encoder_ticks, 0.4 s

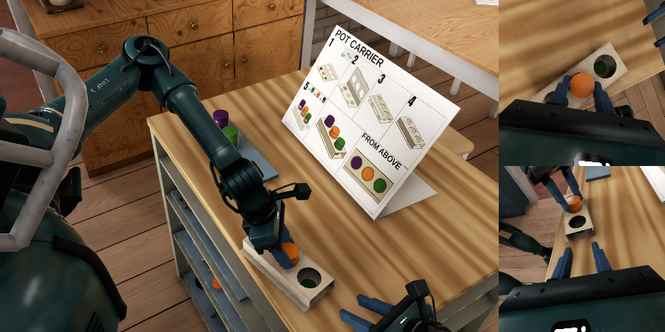R joints 53 5 -30 45 -94 96 -90, 531 2 55, -32 80 -50, 93 37 -1, 36. L joints 96 49 -115 119 -119 53 57, 461 156 52, 39 -18 -90, -41 -91 1, 43. Torso joints 378. Camera 226 -325 769, 23 70 -68, 95 -30 0
2654,2101,1710,2559,982,3138,1030,36,3137,2606,737,3400,693,2656,2696,43,378

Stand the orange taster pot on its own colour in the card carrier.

2654,2101,1710,2559,983,3138,1030,36,3136,2607,736,3401,690,2656,2698,54,377
